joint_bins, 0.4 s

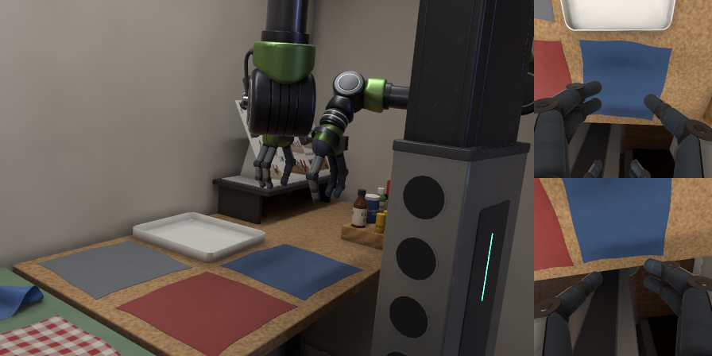R joints -27 -36 128 37 -78 109, 212 -84 1002, 0 -1 -100, 8 -100 1, 49, tips 0 -34 146, 12 33 146, -12 32 146. L joints -40 -4 105 28 -74 133, 357 -72 1004, -1 2 -100, 8 -100 -2, 50, tips 0 34 146, 12 -33 146, -12 -33 146. Torso joints 838. Base. Camera -419 752 1226, 69 -70 -19, -71 -71 6

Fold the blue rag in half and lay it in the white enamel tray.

127 128 125 128 131 126 101 128 128 128 128 128 128 128 128 128 128 128 125 128 131 126 102 128 128 128 128 128 128 128 128 128 99 128 128 128
